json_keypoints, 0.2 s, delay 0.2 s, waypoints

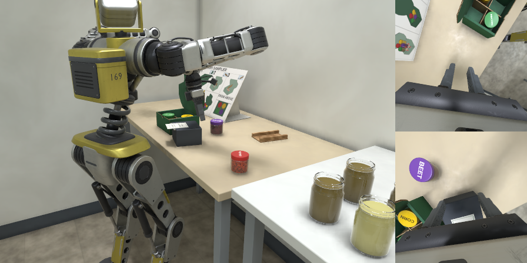R 312 -149 917, 11 -17 -98, -71 -71 4, 75. L 516 263 1045, -4 -20 -98, -98 19 0, 29. Base. Camera -670 -822 1250, 77 54 -32, 57 -82 0
{"right": {"points": [298.3, -128.6, 1034.9, 345.4, -115.2, 915.5, 278.2, -182.3, 919.3]}, "left": {"points": [521.2, 287.1, 1162.7, 492.2, 267.4, 1045.4, 540.1, 257.9, 1045.3]}, "base": [0.0, 0.0, 0.000]}

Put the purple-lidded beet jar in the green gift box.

{"right": {"points": [350.3, -204.6, 1040.2, 385.9, -173.2, 919.2, 331.7, -257.2, 922.8]}, "left": {"points": [521.1, 287.3, 1162.3, 491.6, 267.0, 1045.2, 539.6, 258.1, 1044.9]}, "base": [-0.5, -0.4, 0.000]}
